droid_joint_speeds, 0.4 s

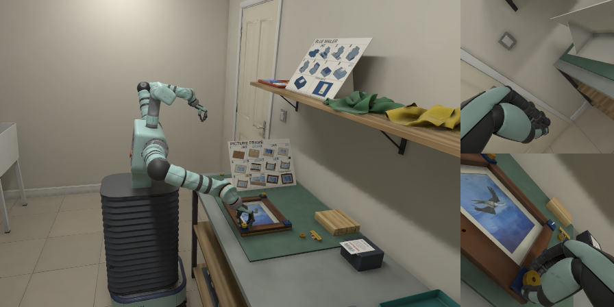R joints -39 96 26 99 101 -37 16, 403 -563 897, -1 -1 -100, 100 -6 -1, 19, tips 13 23 104, 20 54 105, 6 55 106. L joints 35 140 -18 120 138 -53 36, 410 362 1155, 1 0 -100, -100 3 -1, 0, tips 12 -36 104, 20 -41 105, 6 -43 105. Torso joints 221. Base. Camera -45 -1661 1635, 30 90 -33, 95 -30 5

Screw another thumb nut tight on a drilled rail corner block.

[0.15, 0.39, -0.24, 0.39, -1.14, -1.05, 3.53, 0.95, 0.000, -0.011, 0.003, 0.002, 0.009, 0.002, 0.001, 0.004, 0.001, 0.02, 0.00, -0.01, -0.01, 0.02, -0.01, -0.01, 1.00, 0.000, 0.000, 0.000, 0.000, 0.000, 0.000, 0.000, 0.000, 0.000, -0.004, 0.000, 0.000, 0.000]
